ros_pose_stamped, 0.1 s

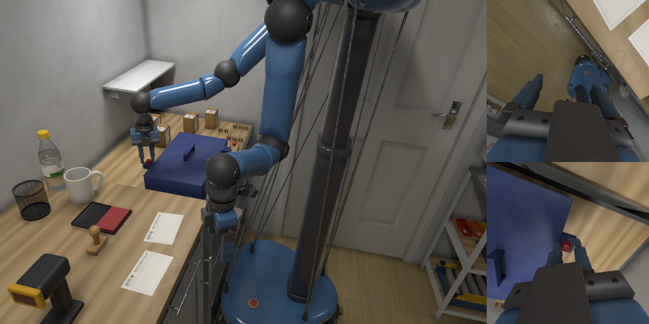R 546 125 948, 0 0 -100, 87 49 0, 26. L 160 511 1000, 0 0 -100, 56 -83 0, 94. Base. Camera 11 1117 1639, 14 -83 -53, -98 -21 6
right_pose: {position: {x: 0.5464, y: 0.1249, z: 0.9481}, orientation: {x: -0.503, y: -0.864, z: -0.001, w: 0.001}}
right_gripper: {position: 0.0263}
left_pose: {position: {x: 0.1601, y: 0.5107, z: 0.9996}, orientation: {x: 0.955, y: 0.295, z: -0.001, w: 0.000}}
left_gripper: {position: 0.0940}
base: {forward: 0.0000, left: 0.0000, turn_left: 0.000}

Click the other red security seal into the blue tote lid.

right_pose: {position: {x: 0.5444, y: 0.1212, z: 0.9652}, orientation: {x: -0.503, y: -0.864, z: -0.001, w: 0.001}}
right_gripper: {position: 0.0303}
left_pose: {position: {x: 0.1600, y: 0.5104, z: 0.9996}, orientation: {x: 0.955, y: 0.295, z: -0.001, w: 0.000}}
base: {forward: 0.0002, left: 0.0001, turn_left: 0.000}
